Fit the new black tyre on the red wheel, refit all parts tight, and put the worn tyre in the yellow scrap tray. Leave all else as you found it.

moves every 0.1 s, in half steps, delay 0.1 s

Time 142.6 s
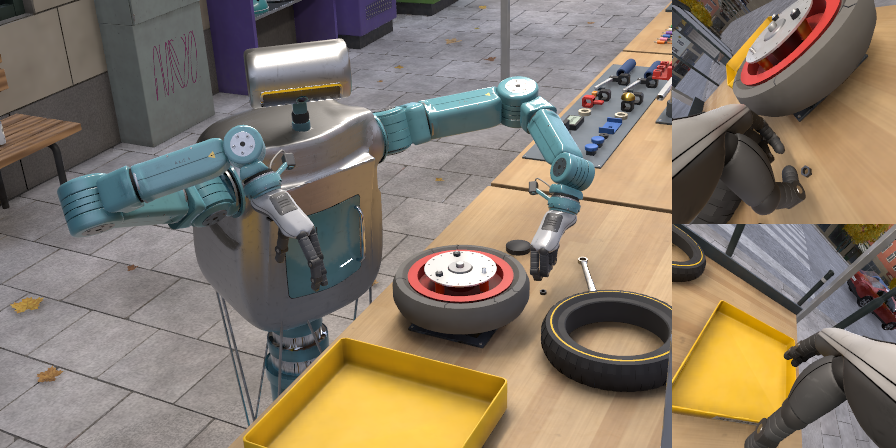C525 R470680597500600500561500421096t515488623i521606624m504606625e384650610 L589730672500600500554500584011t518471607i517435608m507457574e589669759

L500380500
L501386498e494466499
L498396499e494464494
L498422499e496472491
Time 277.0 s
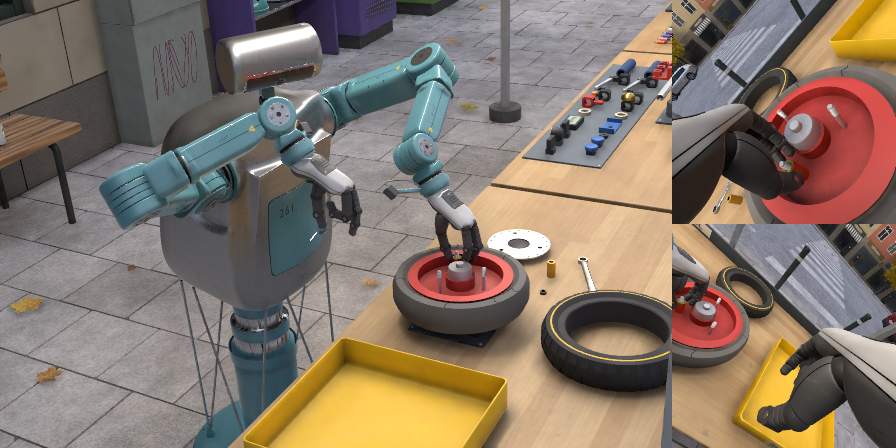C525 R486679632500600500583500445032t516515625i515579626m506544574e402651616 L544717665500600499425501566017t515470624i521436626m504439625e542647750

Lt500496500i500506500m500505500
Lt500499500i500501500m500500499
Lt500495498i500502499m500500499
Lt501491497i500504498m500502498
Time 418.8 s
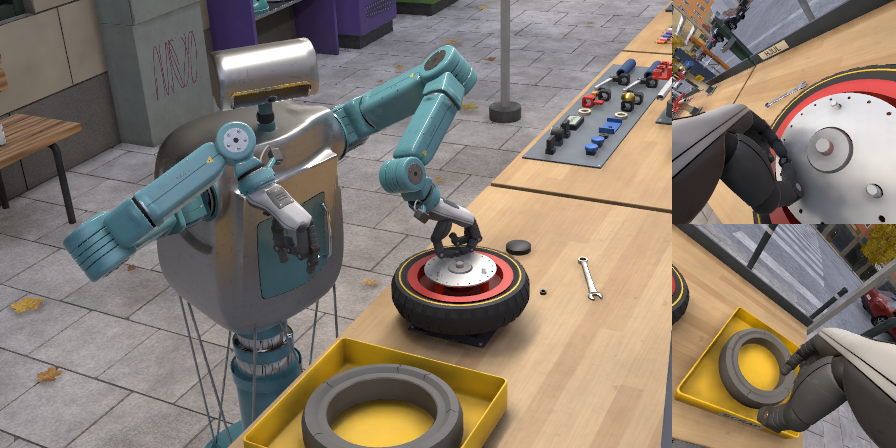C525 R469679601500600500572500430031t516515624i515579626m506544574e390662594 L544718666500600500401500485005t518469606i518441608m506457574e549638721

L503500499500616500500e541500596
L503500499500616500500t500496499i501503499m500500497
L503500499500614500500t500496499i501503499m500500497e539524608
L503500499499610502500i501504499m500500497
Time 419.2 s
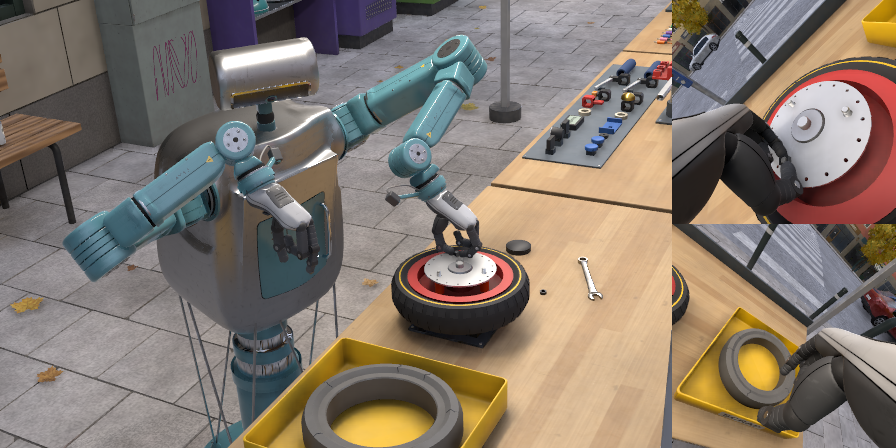C525 R469679601500600500572499430031t516515624i515579626m506544574e390662594 L545718666500600501424500565002t518467606i519442607m507457570e557641742

L501500498499604502500t500496499m500500497e522532588
L502500496499592502500m500500497
L501500498499580502500m500500497
L501500498499572502500
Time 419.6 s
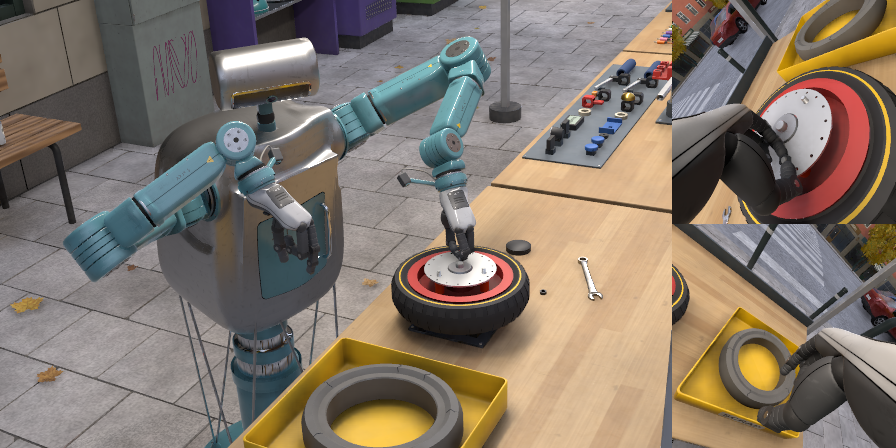C525 R469679601500600500572499430031t516515624i515579626m506544574e390662594 L545718666500600501483499598002t518466606i519442608m507457566e561647756

L502500496498572499500m500500497e520554518
L502500496498574499500e527580506
L501502498500576500500
L501502498500580500500i500504498m500498499
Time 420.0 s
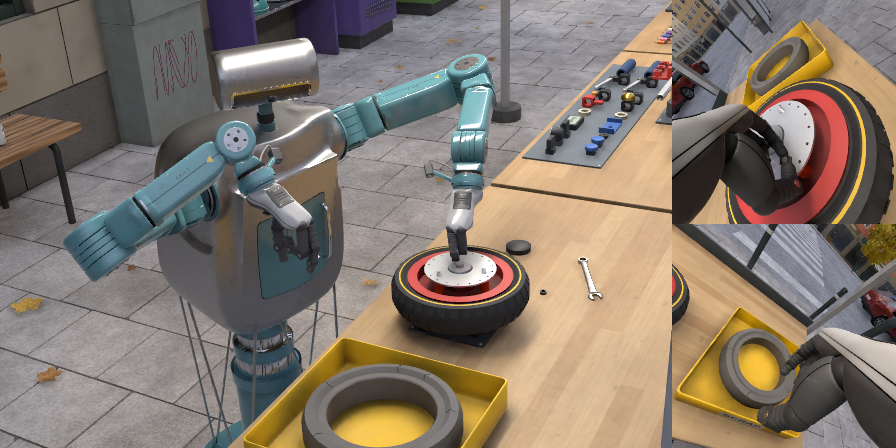C525 R469679601500600500572499430031t516515624i515579626m506544574e390662594 L545718665500600500542500591002t518466606i519442608m507457563e565659757

L499500497501592498500
L498500499501604498500
L498502499500612500500e498528408
L498502499500616500500
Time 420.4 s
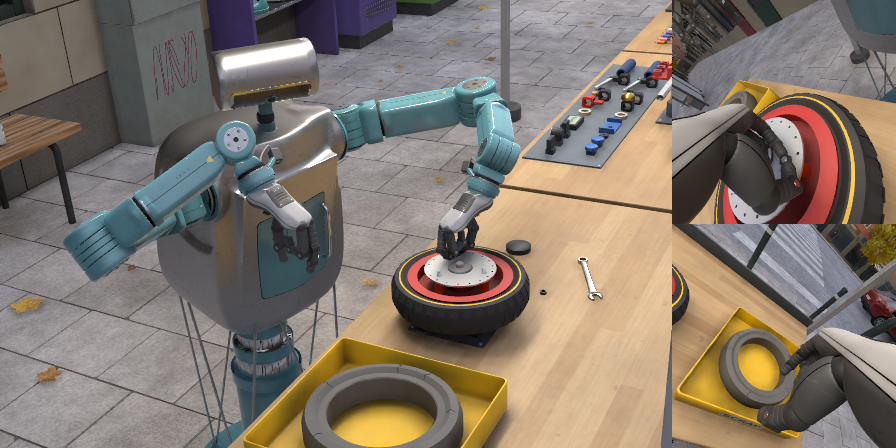C525 R469679601500600500572499430031t516515624i515579626m506544574e390662594 L544718665500600500589500546002t518466606i518442608m507455563e566667744

L498500499501618498500e479508390
L497500501501620498500
L499502502501620498500e462498395
L499502502502618496500
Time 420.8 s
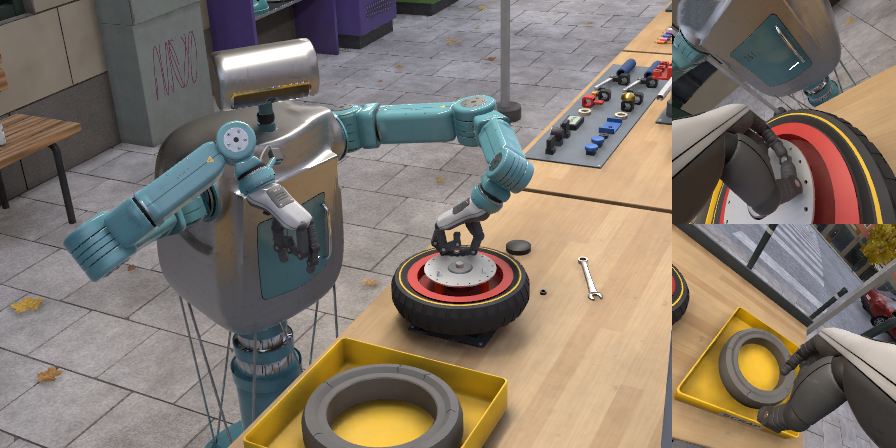C525 R469679601500600500572499430031t516515624i515579626m506544574e390662594 L543718665499600498593500463002t518466606i518442608m507455563e560669722

L499500502503618495500e454468422
L499500502502608496500e456448439
L502500501502566496500
L502500501502524496500
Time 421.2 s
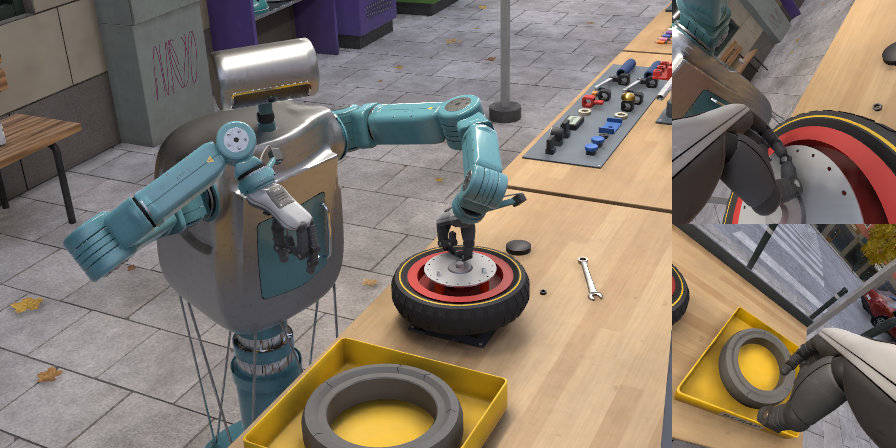C525 R469679601500600500572499430031t516515624i515579626m506544574e390662594 L543718665499600499547500412003t518466606i518442608m507455563e553663711

hold
Lt499498499i500503499m500500501
Lt499499499i500502499
L501500498500498500500t500499500i500501500
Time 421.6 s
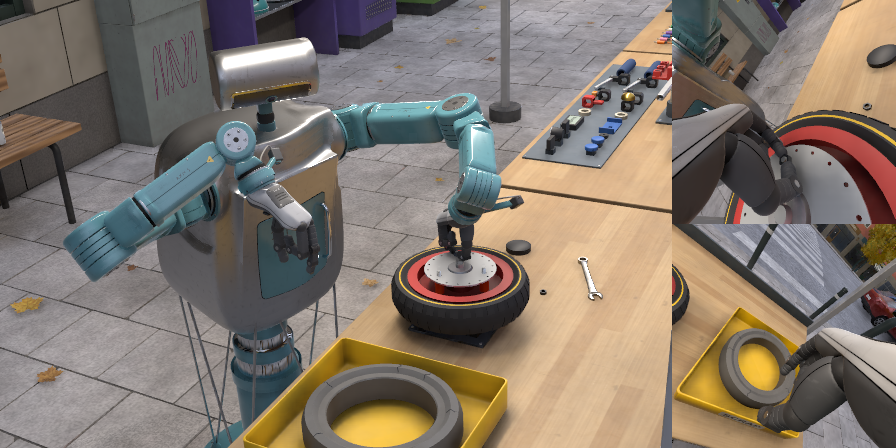C525 R469679601500600500572499430031t516515624i515579626m506544574e390662594 L543718666500600500545500411003t518466606i518442608m507455563e553662710

L501500498500484500500t500501500i500499500m500500499
L501502498500442500500t500502500i500499500m500500499e514502519
L501502498500402500500t500502500i500498500
L504500497500384500500t500503500i499497500e537500569
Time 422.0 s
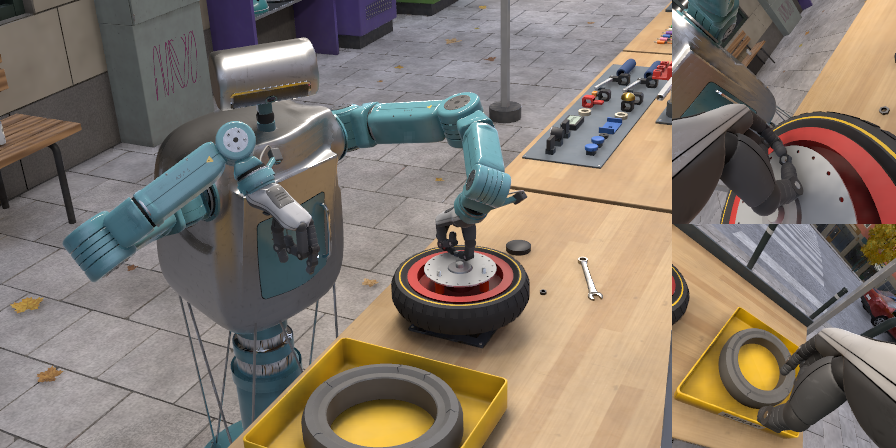C525 R469679601500600500572499430031t516515624i515579626m506544574e390662594 L543718665500600500576500435005t518468606i518441608m507455563e556663715

L504500497500382500500t500504500i499496500
L504500497500380500500t500502500e536490595
L503500499500380500500i499497500e528478607
L504500502499380502500i500498500
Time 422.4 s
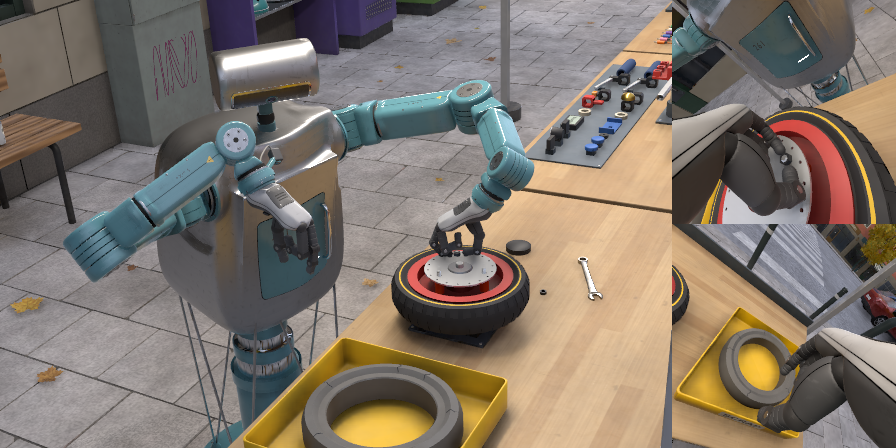C525 R469679601500600500572499430031t516515624i515579626m506544574e390662594 L544718665501600501599499517010t518471607i518437607m507455563e563660734

Re500502500 L504500502497382501500i500499500e508470605
L504500502498388499500m500501502
L502500501500394500500e483440564
Re498494504 L499500502499414502500t500499500m500501505
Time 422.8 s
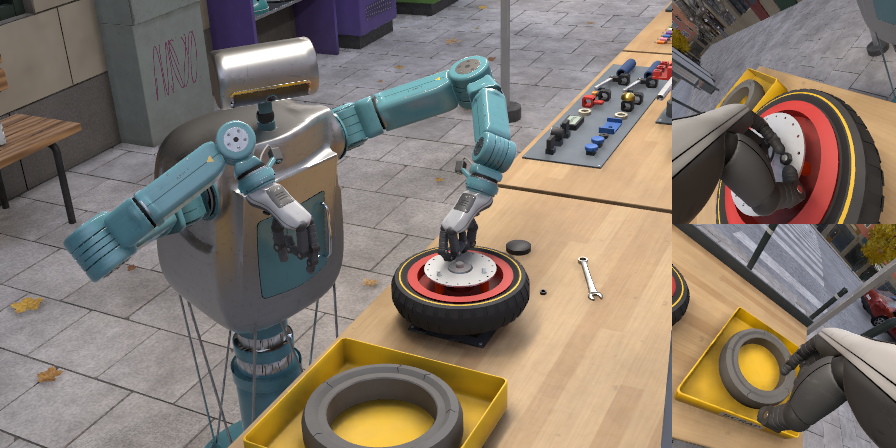C525 R469679601500600500572499430031t516515624i515579626m506544574e390663594 L545718665501600501554499584010t518471607i518436607m507456564e563652752

L499500502496438503500m500501505
L500500500497452501500e468434496
L502500501500456500500m500500503
L502500501502454501500e460436478
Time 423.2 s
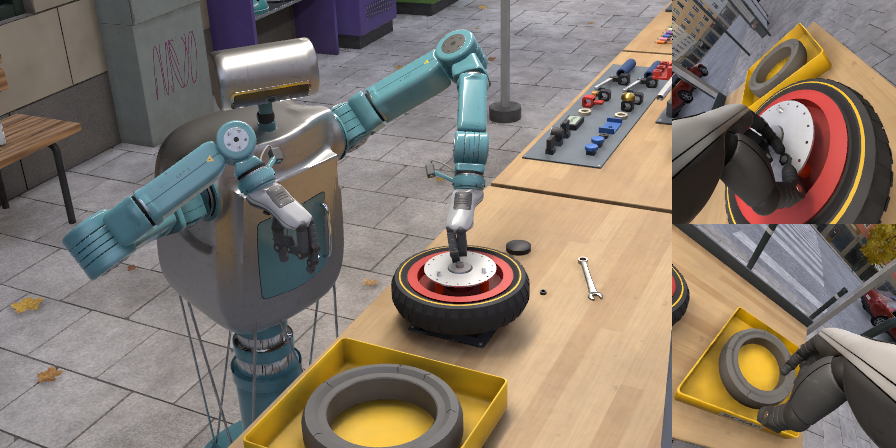C525 R469679601500600500572499430031t516515624i515579626m506544574e389662594 L545718665500600500516500599009t518470606i518436607m507457569e556637752

L501500503502454501500e474462485
L499500502500452500500e488484493
L500500500500452500500e504504497
L501500498500450500500e516522500
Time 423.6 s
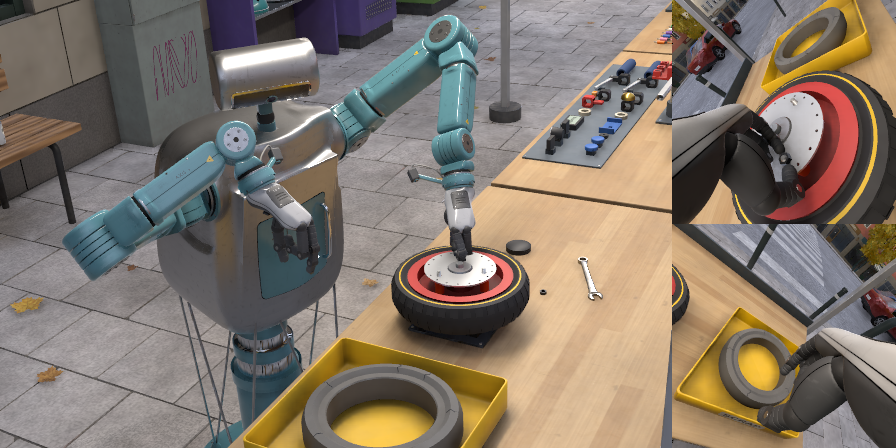C525 R469679601500600500572499430031t516515624i515579626m506544574e389662594 L545718666500600500478500598009t518470607i518436607m507456570e553633751

L501500498498450499500e520530497
L500502500500432500500m500500502e526542482
L501500503500404500500e517536448
L501500503500384500500
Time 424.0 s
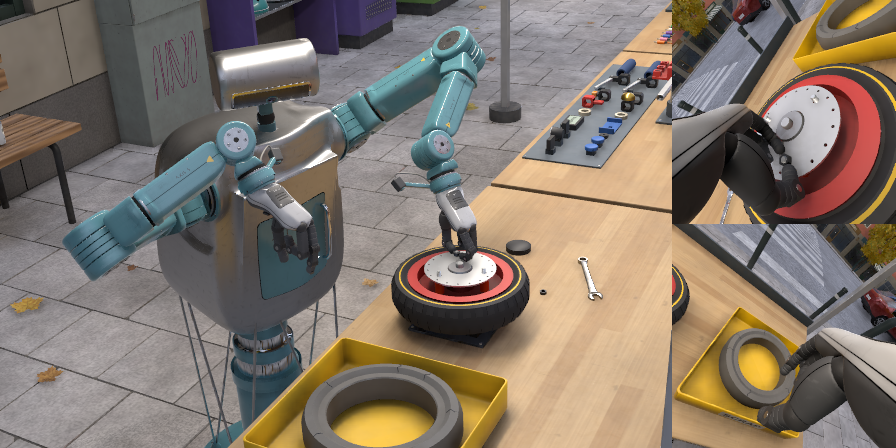C525 R469679601500600500572499430031t516515624i515579626m506544574e389662594 L545718666500600500436500577009t518470606i518436607m507456572e557640746

L497500501500380500500e467482390
L496500500500380500500m500500501
L496500503500378500500e456492398
L496502503500378500500
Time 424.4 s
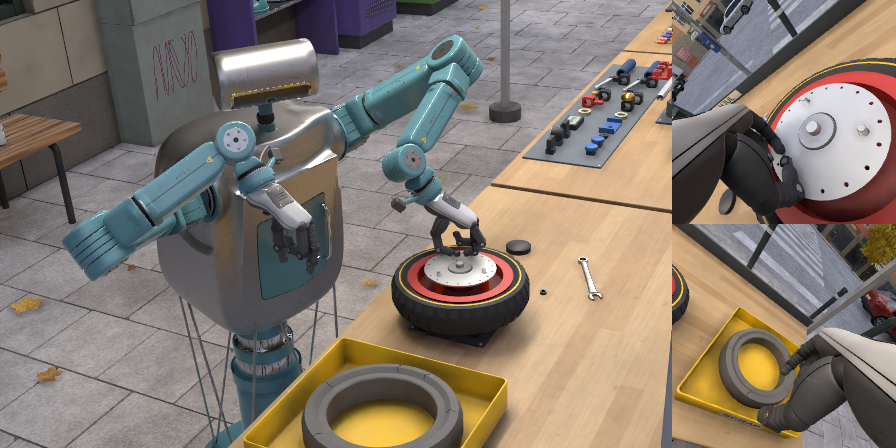C525 R469679601500600500572499430031t516515624i515579626m506544574e390662594 L545718666500600499400500499009t518470607i518436607m507456573e550638724

L496502500501380498500m500500501
L494502499503412499500e475516445
L496500498502460501500
L500500500500490500500t499500500
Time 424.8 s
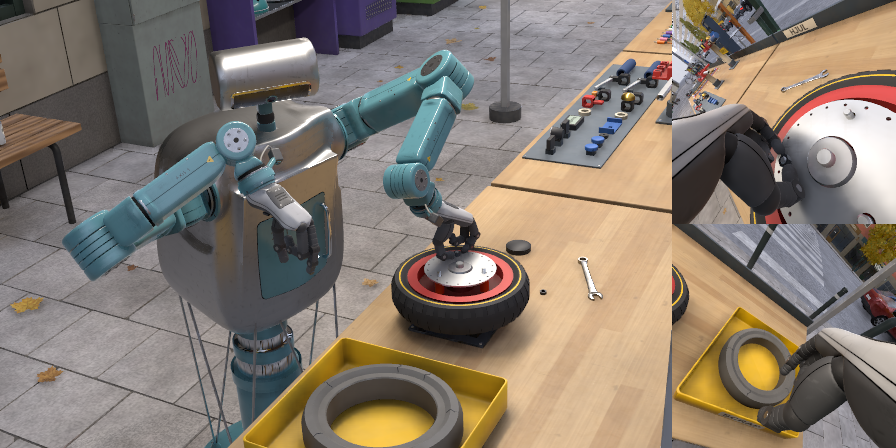C525 R469679601500600500572500430031t516515624i515579626m506544574e389662594 L544718666500600500420500440009t518470606i518436607m507457573e544640713

hold
Lt500499500m500500501
L500500500500504500500t500495500i500504500
L500500500500506500500
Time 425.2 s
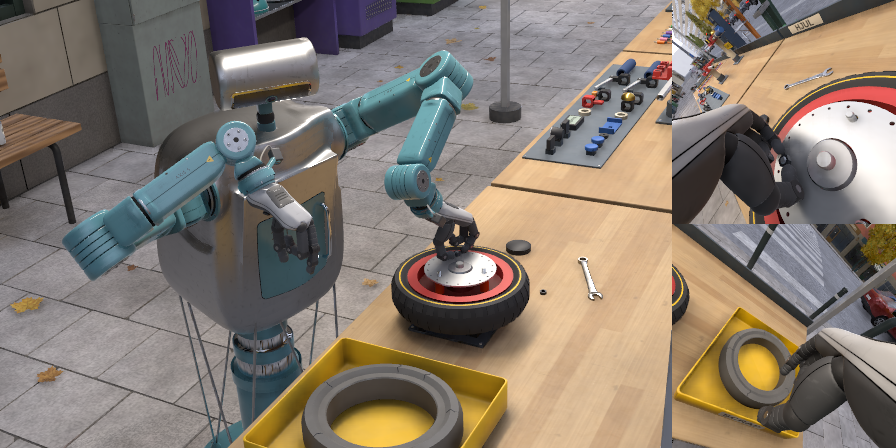C525 R469679601500600500572499430031t516515624i515579626m506544574e389662594 L544718666500600500419500441007t518469606i518437607m507457574e544640713

L502500501500514500500t500497500i500505500
L502500501500524500500t500502499i501505500
L504500502500552500500t500502499i500501500
L504500500499588502500t500498498i500501499m500500499e521484553
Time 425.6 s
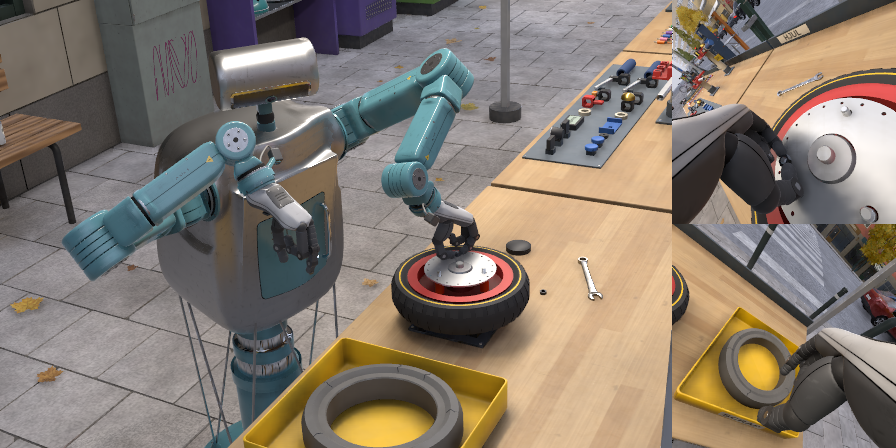C525 R469679601500600500572499430031t516515624i515579626m506544574e389662594 L544718666500600500409501459005t518469606i518441608m507457574e546639716

L503500499499610502500t500495498i500501498m500500497
L503500499500616500500t500496499i500502499
L503502499500616500500t500496499i500503499m500500497e542508601
L503502499500616500500m500500497
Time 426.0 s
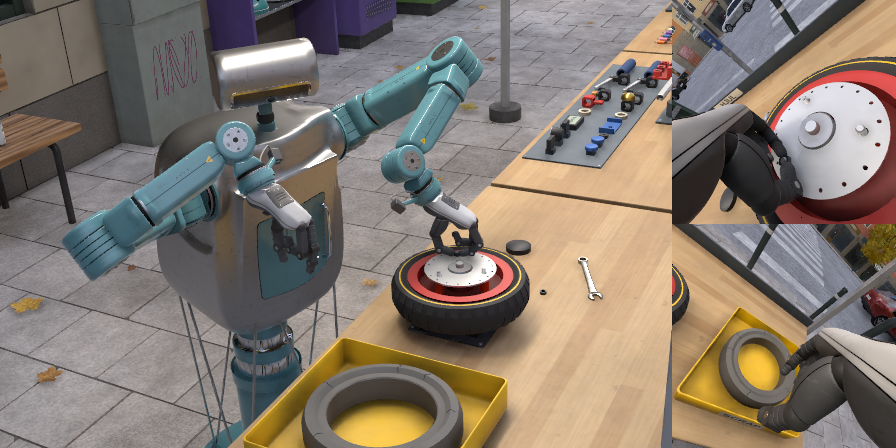C525 R469679601500600500572499430031t516515624i515579626m506544574e389662594 L544718666500600500408500540002t518467606i518442607m507457571e554638734

L503500499500612500500t500496499m500500497e535528606
L503500499499606502500i500504499m500500497
L503500499499598502500i501504499m500500497e517528573
L503502499499586502500m500500497
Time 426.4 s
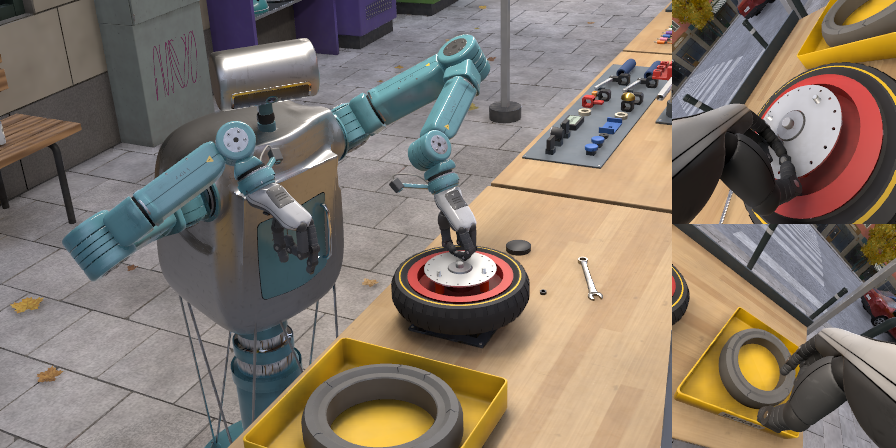C525 R469679601500600500572499430031t516515624i515579626m506544574e389662594 L545718666500600501464500593002t518466606i518442607m507456567e560644753

L502502496499574502500m500500497
L502502496499570502500e517544519
L502502496500570500500m500499498e527574513
L501502498500572500500e530588500
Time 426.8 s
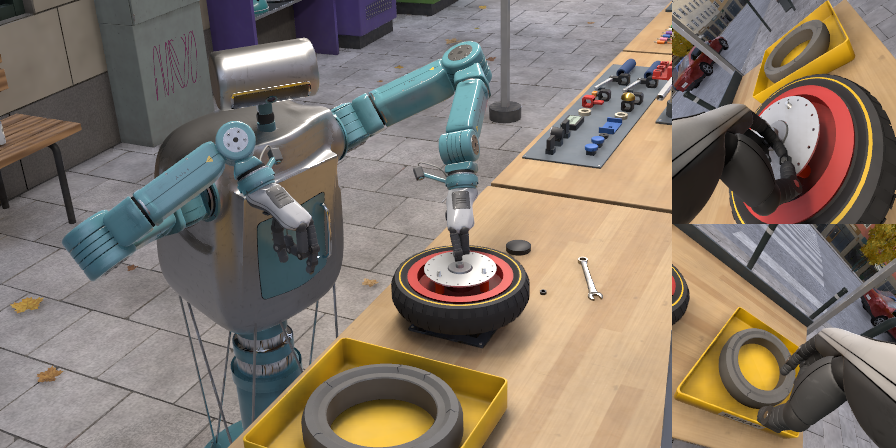C525 R469679601500600500572499430031t516515624i515579626m506544574e389662594 L545718665501600500516500599002t518466606i519442608m507456564e563653758

L501502498500574500500
L501502498502584501500
L499502497502598501500
L498502499502608501500
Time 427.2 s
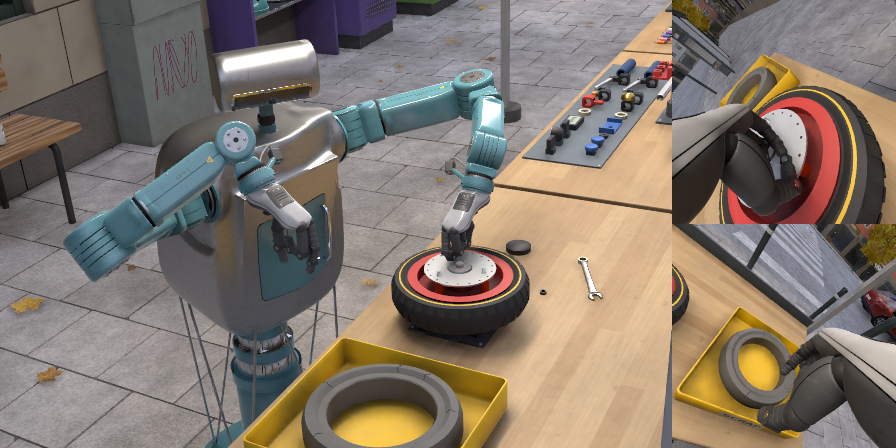C525 R469679601500600500572499430031t516515624i515579626m506544574e390662594 L544718665501600500571499571002t518466606i519442608m507455564e566666751

L498502499502614501500e492524402
L498502499502618501500
L497502501502618501500e473508387
L497504501503618499500
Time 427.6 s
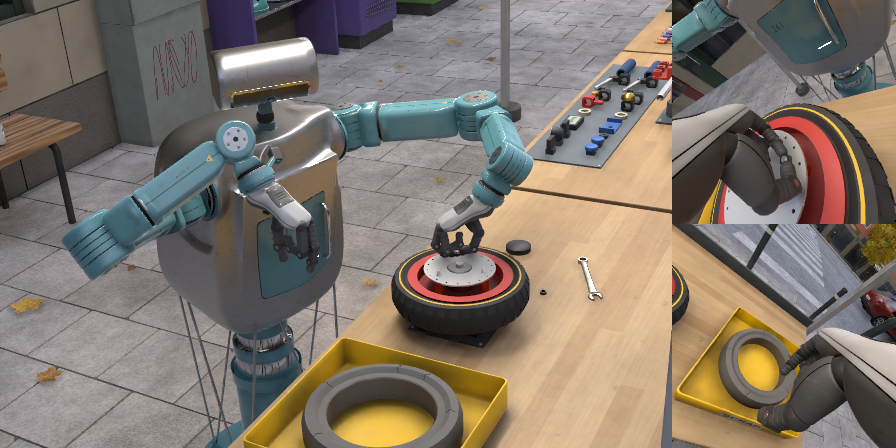C525 R469679601500600500572499430031t516515624i515579626m506544574e389662594 L544718665500600499600500494002t518466606i519442608m507455564e563670730

L497502501501618498500e461496405
L498502504501618498500e457474417
L499502502501618498500e452446430
L501502503503588499500e463452455
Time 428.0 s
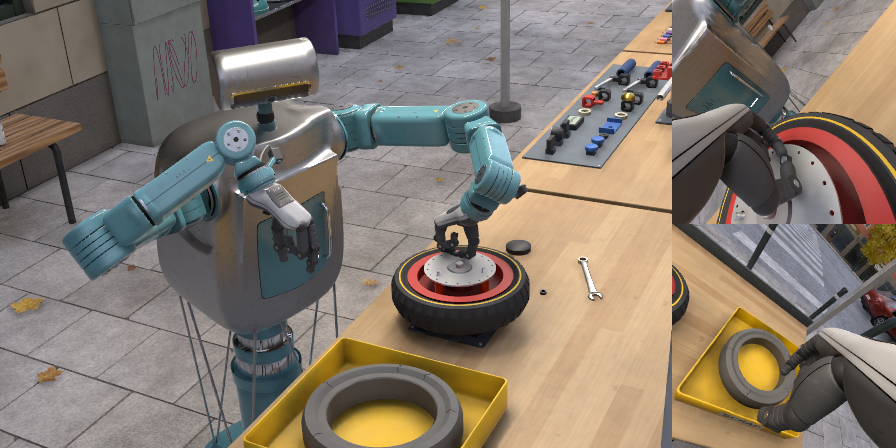C525 R469679601500600500572499430031t516515624i515579626m506544574e389662594 L543718665499600499560500420002t518466606i519442608m507455564e554664712

L502502501501540498500
L502502501501510498500t500498499i500503498
Lt500497499i500504498
hold
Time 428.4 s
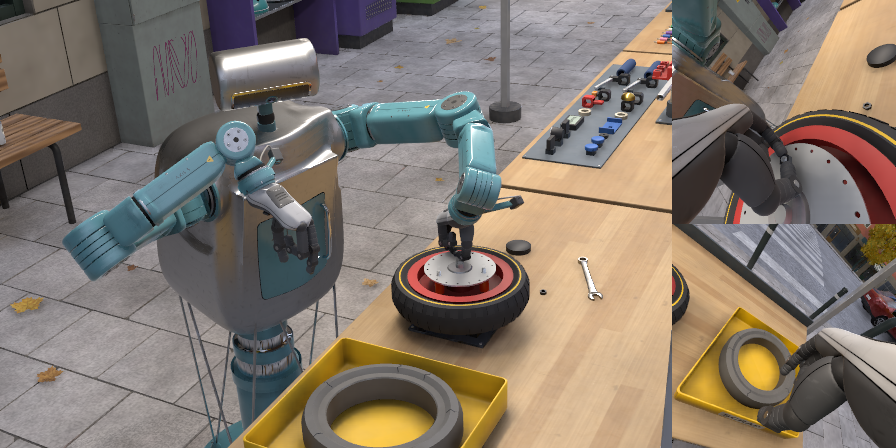C525 R469679601500600500572499430031t516515624i515579626m506544574e390662594 L543718665500600500545500411002t518466606i518442608m507455564e552662710

Lt500499499i501502499
L500502500498496499500t500501500i501500500
L501502498498464499500i500499500
L503502499500420500500t500502500i500498500e523506533
L504502497499390502500t500503500i499497500
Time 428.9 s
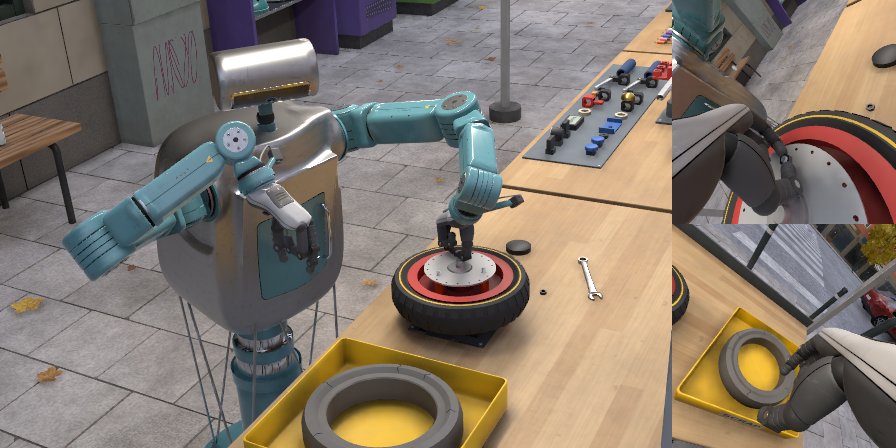C525 R469679601500600500572499430031t516515624i515579626m506544574e390662594 L543718665501600500560499420004t518467606i519441607m507455564e554662713

L502502496499380502500t500504501i499496501e539496579
L502502496499378502500t500503500i499496501
L502502496500378500500i499496501e533488605
L504502497500378500500
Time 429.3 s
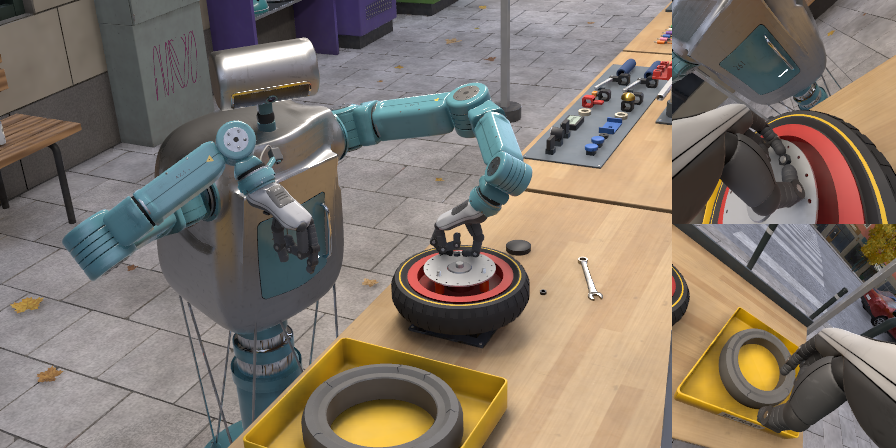C525 R469679601500600500572499430031t516515624i515579626m506544574e389662594 L544718665501600500600499494009t518471606i518438607m507455564e562661731

L503502499499378502500e514470611
L504500502497382501500t500499500
L504500502497388501500i500498502e488446576
L502500501497404501500
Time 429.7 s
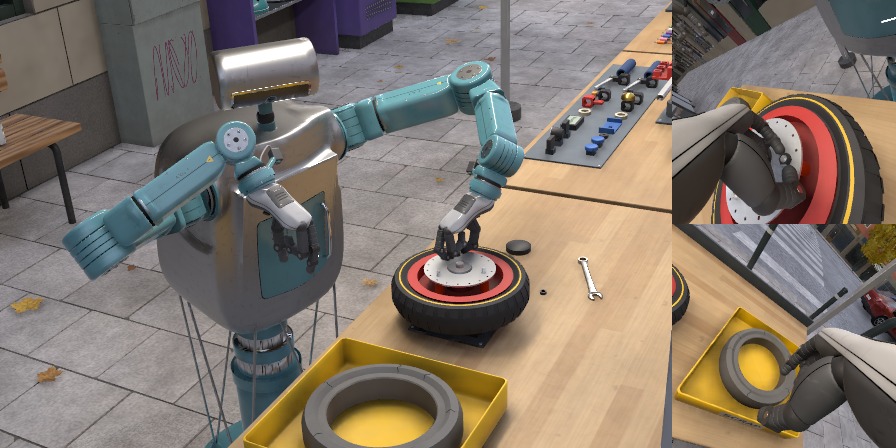C525 R469679601500600500572499430031t516515624i515579626m506544574e389662594 L545718665501600501569499573010t518471606i518437607m507455564e563652751

L500500500499428502500
L500502500499448502500
L500502500500456500500e464432487
L502502501500458500500e458430477
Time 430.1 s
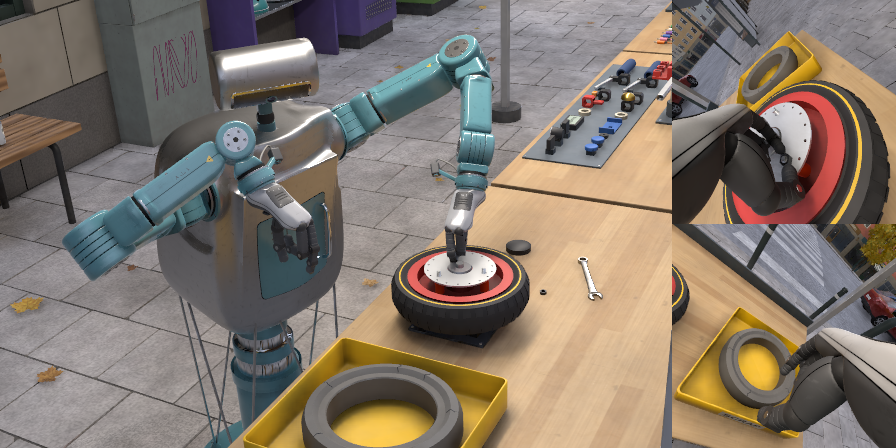C525 R469679601500600500572499430031t516515624i515579626m506544574e389662594 L545718665500600500525500597009t518470606i518436607m507455564e557639753

L502502501500458500500e468452483
L502502501502456501500i499499501e482474490
L502504501502454501500i499500501e494490494
L500504500500452500500e506508497
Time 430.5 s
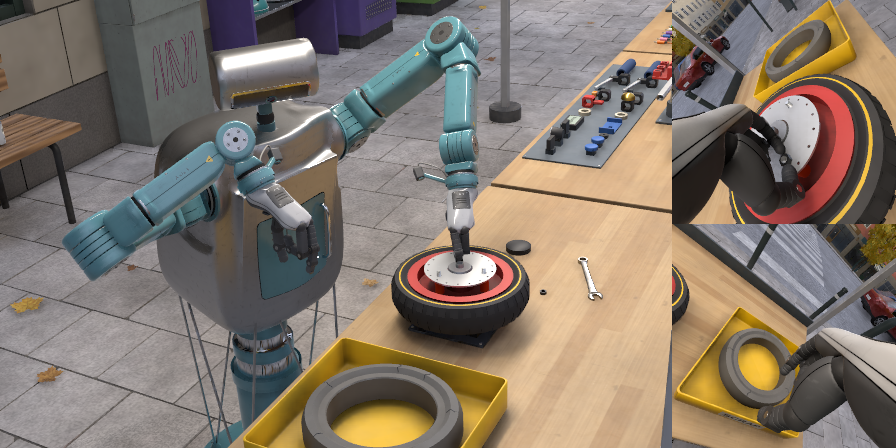C525 R469679601500600500572499430031t516515624i515579626m506544574e389662594 L545718666500600500494500600009t518470606i518436608m507455564e552632751

L500502500501450498500e519528499
L503502499500448500500e523534496
L504504500500428500500e526544478
L502502501502400501500e520542443
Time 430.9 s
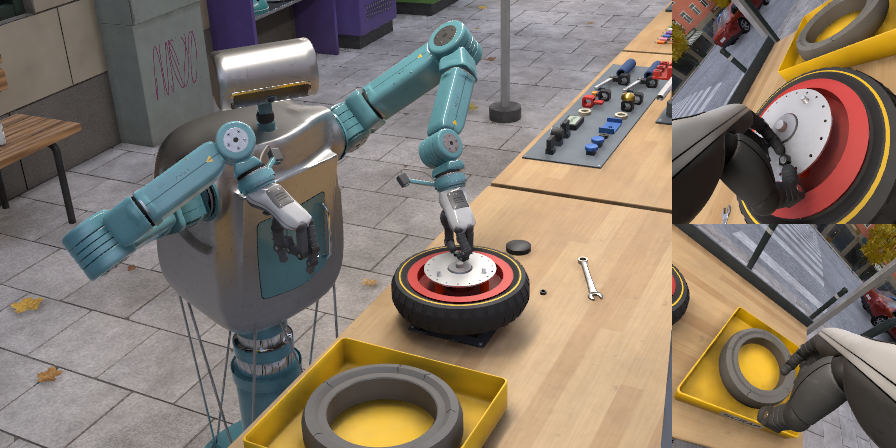C525 R469679601500600500572499430031t516515624i515579626m506544574e389662594 L545718666500600499458500591009t518470606i518438607m507455564e557638749

L501502503502384501500
L499502502501378498500
L498502504501378498500e460488386
L496502503503378499500
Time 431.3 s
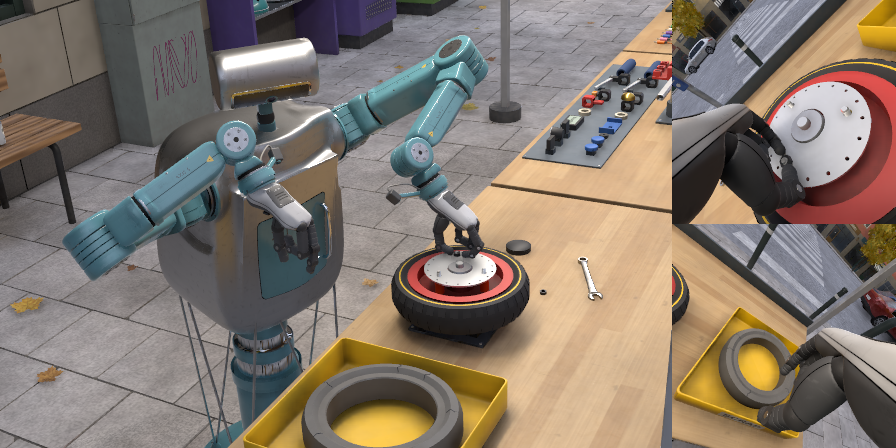C525 R469679601500600500572499430031t516515624i515579626m506544574e389662594 L545718666500600499405500530009t518470606i518438608m507455564e553639729

L496502503502378501500i500498501e462510408
L495502502502380501500
L495502502502414501500
L496502500502462501500
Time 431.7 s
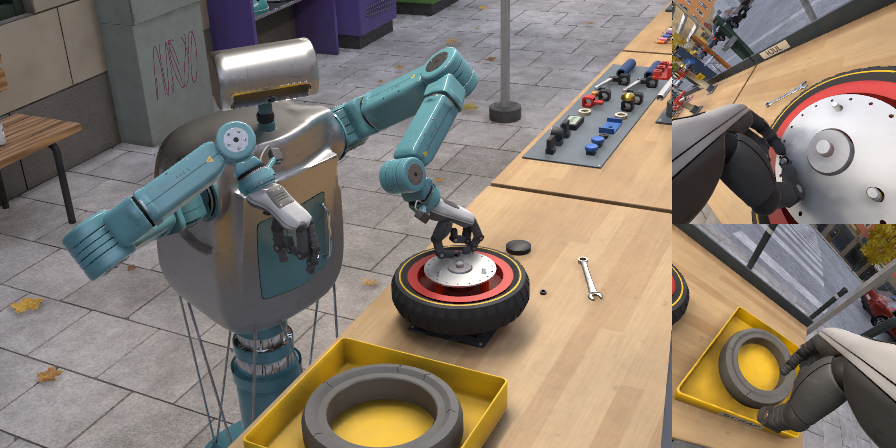C525 R469679601500600500572499430031t516515624i515579626m506544574e389662594 L544718666501600499415500447009t518470606i518437608m507455564e546642714

hold
hold
L499502502502504501500t500499500i500500501m500501505
L499502502502508501500t499495500i500505500m499501511
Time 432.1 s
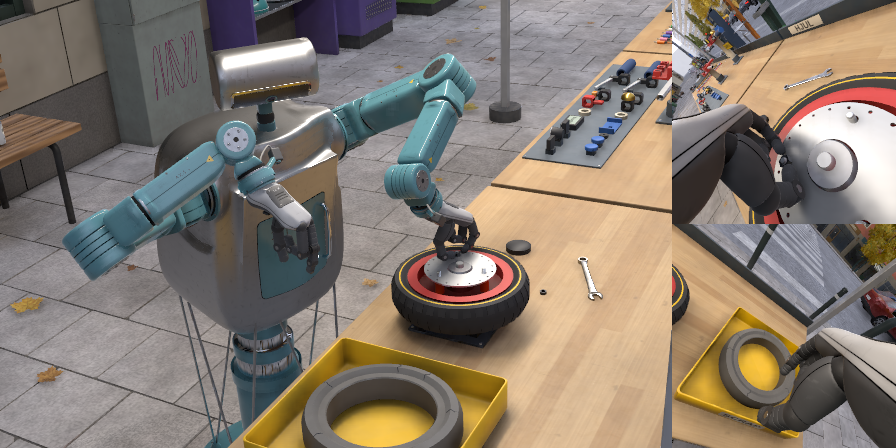C525 R469679601500600500572499430031t516515624i515579626m506544574e389662594 L544718666501600500420500440009t518470606i518436608m507455564e546642713

L500502500499518502500
L500502500499534502500t499498500i500505500
L502502501502566501500t500500499i500500499m500500501e512482536
L504502500502598501500t500498498i500502498m500500497
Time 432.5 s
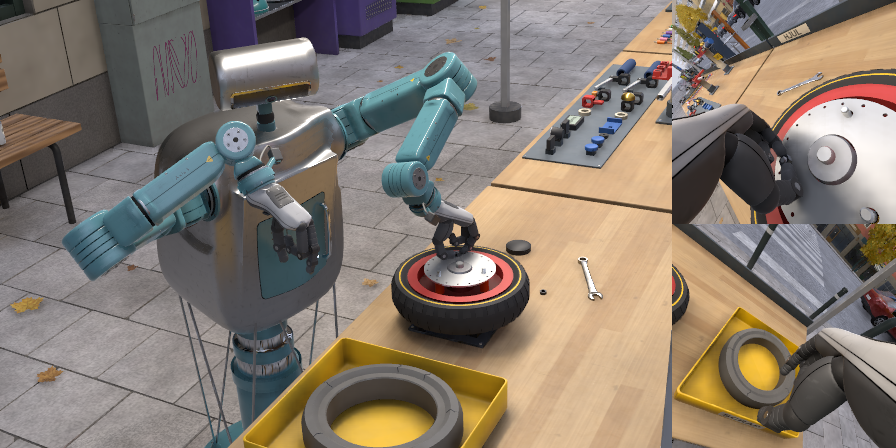C525 R469679601500600500572499430031t516515624i515579626m506544574e389662594 L544718666500600500410500457004t517468607i518441608m506457574e548640717

L504502500500614500500t501497498
L503502499500616500500t501496499i501503499m500500497e543502597
L503500499500618500500m500500497
L503500499499616502500m500500497e538524613
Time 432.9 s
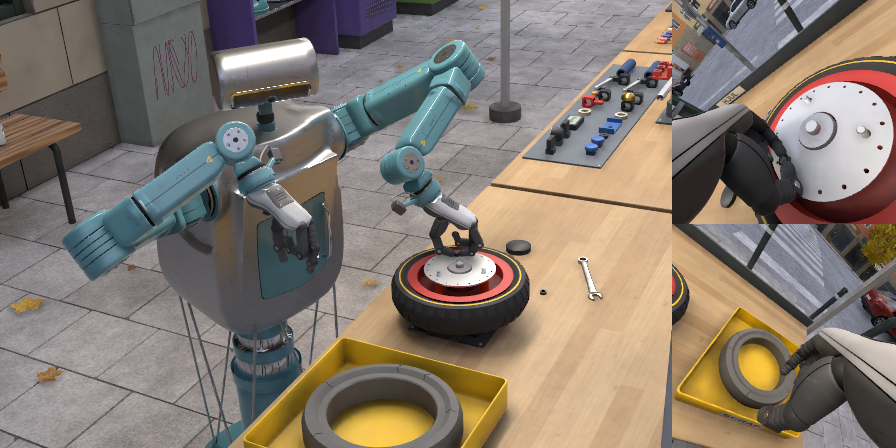C525 R469679601500600500572499430031t516515624i515579626m506544574e389662594 L544718666500600500407500537002t519467605i519442606m506457571e556641736

L503500499499610502500t499496499i500503500m500500497
L503500499500606500500m500500497e519528586
L502502496500594500500i500504499m500500497
L501502498499580502500
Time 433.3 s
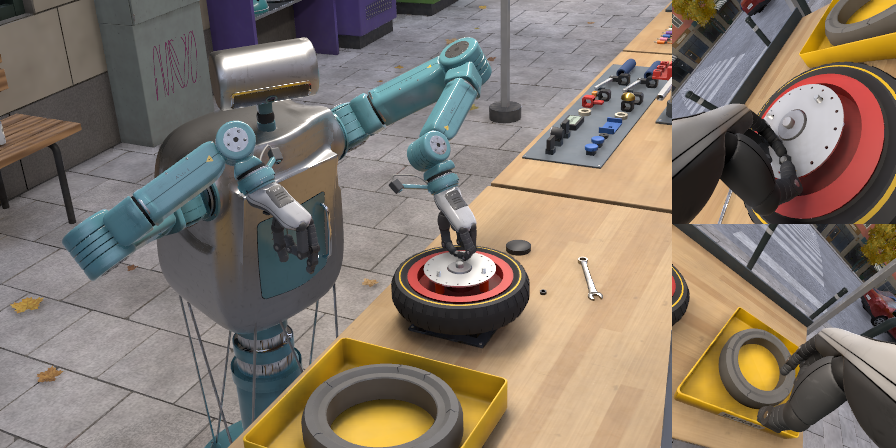C525 R469679601500600500572499430031t516515624i515579626m506544574e389662594 L545718666501600501462500593002t518466606i518442607m506457567e560646754

L503502499499572502500m500499497
L502502496500572500500e520554518
L502502496500574500500e528584507
L501502498501574503500e524590493
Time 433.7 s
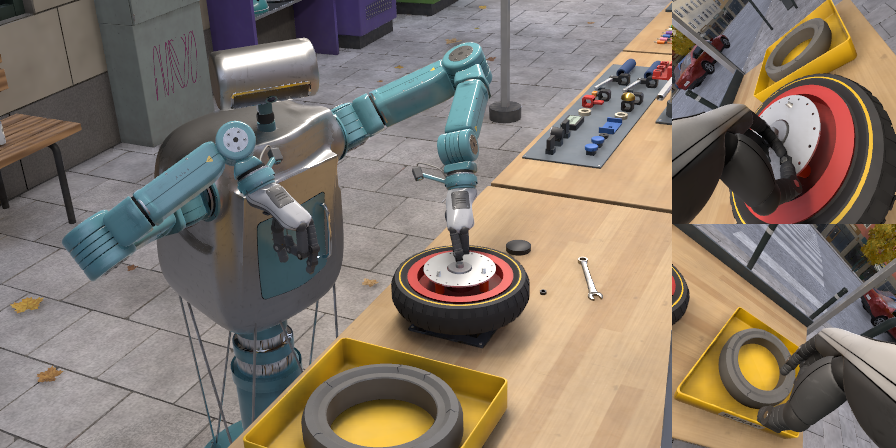C525 R469679601500600500572499430031t516515624i515579626m506544574e389662594 L545718665501600500516500599002t518466606i518442607m506456563e564657758

L501502498502580501500e519586474
L501502498502594501500
L499502497502608501500
L498502499501614503500
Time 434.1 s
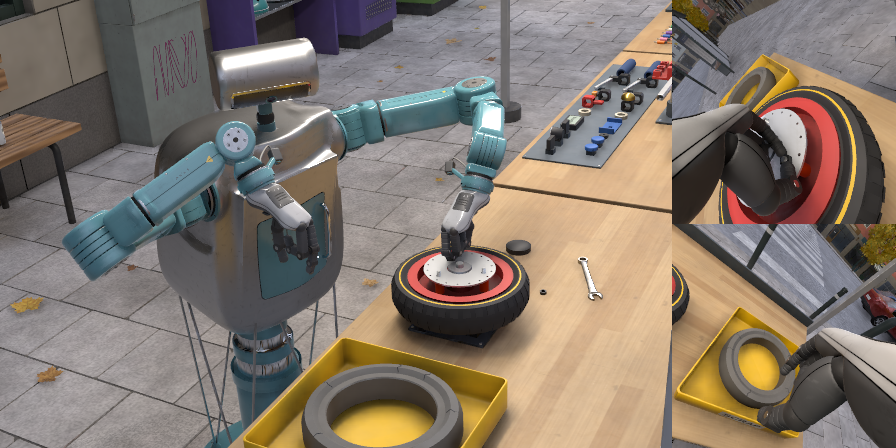C525 R469679601500600500572499430031t516515624i515579626m506544574e389662594 L544718665501600500571499570002t518466606i518442607m506456563e567670748

L498502499501618503500e486514394
L497502501502618501500
L497502501501618498500e468492396
L497502501503618499500
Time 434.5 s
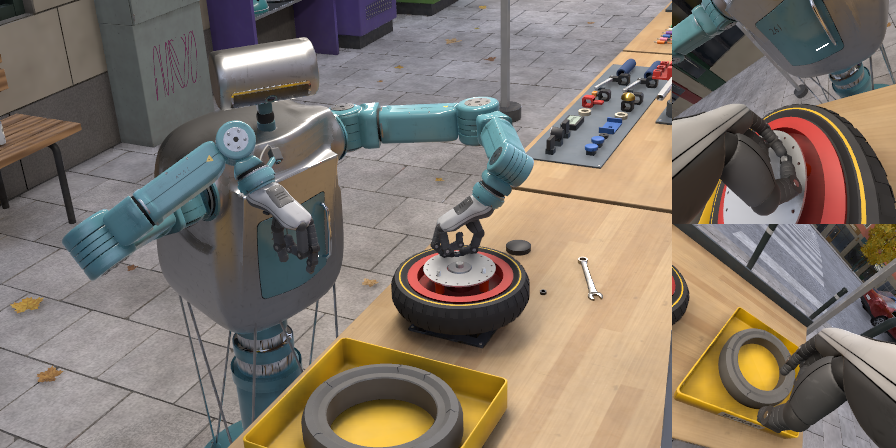C525 R469679601500600500572499430031t516515624i515579626m506544574e389662594 L544718665500600499600500492002t518466606i518442607m506456563e562672727

L497502501503618499500e456474410
L499502502503618499500e452446426
L499502502501604498500e458442447
L501502503503560499500
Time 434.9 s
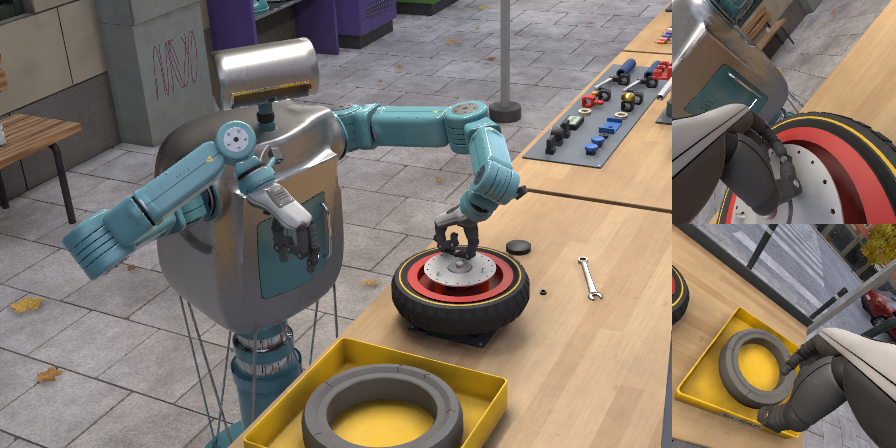C525 R469679601500600500572499430031t516515624i515579626m506544574e389662594 L543718665500600499559499420002t518466606i518442607m506456563e553663711

hold
hold
hold
Lt500498499i500502499
Lt500499500i500501500
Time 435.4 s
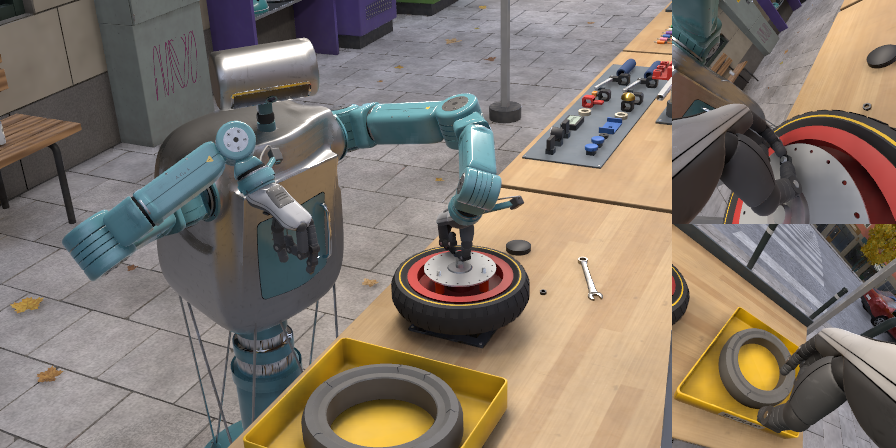C525 R469679601500600500572499430031t516515624i515579626m506544574e389662594 L543718666500600500545500411004t518467606i518441607m506456563e553663710

Lt500501500i500499500
Lt500502500i500498500
L500502500500500500500t500503500i500497500
Lt500503500i500497500
Lt500504500i499496500
hold
Lt500503501i499497501
hold
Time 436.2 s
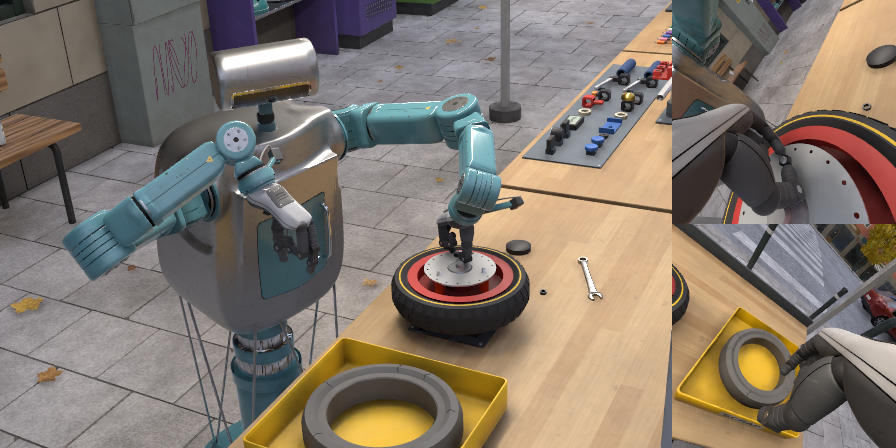C525 R469679601500600500572499430031t516515624i515579626m506544574e389662594 L543718666500600500545500411011t518472606i518437607m506456563e553663710

hold
L501492498
L501482498500496500500e496484503
L500474500498484499500t500499500m500501503
L500472500500468500500t500498500m500500506
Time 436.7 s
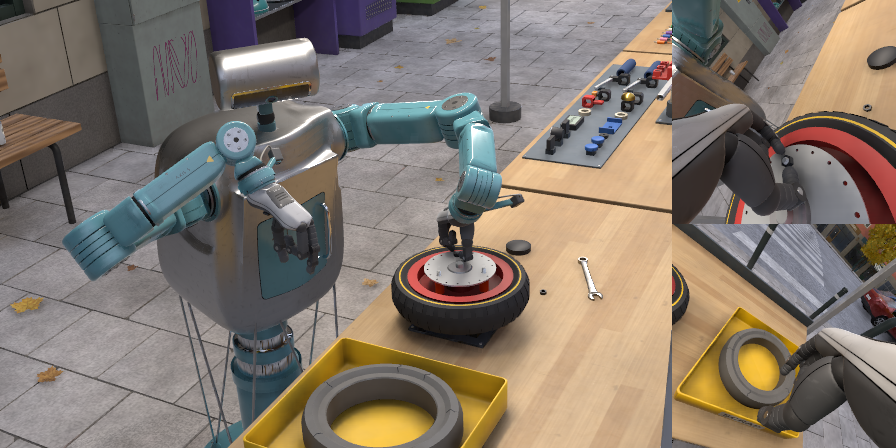C525 R469679601500600500572500430031t516515624i515579626m506544574e389662594 L543716665500600500547500412012t518473607i518436607m506456563e552660711

L500470500500454500500m500501507
L501470498500448500500m500500506
L501476498500458500500m500500505
L500484500499474502500m500500502e506490515
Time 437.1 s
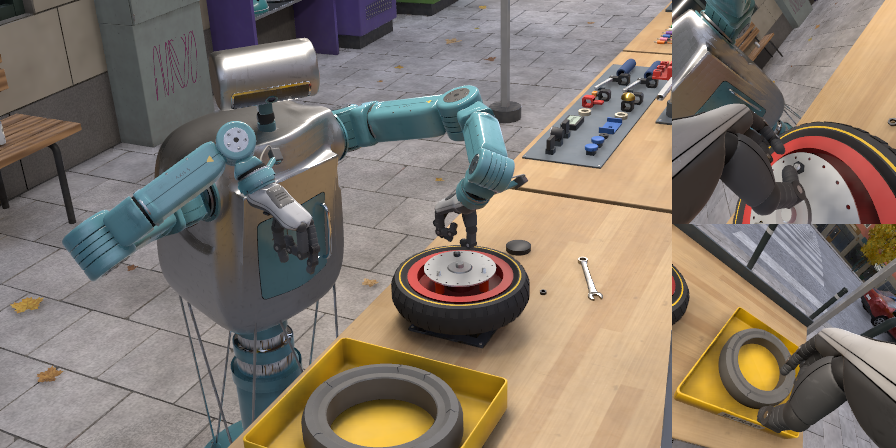C525 R469679601500600500572499430031t516515624i515579626m506544574e389662594 L543710665501600500573499432010t518471607i518435608m506457571e555659715

L500494500500488500500m500500502
L500498500500496500500
hold
hold
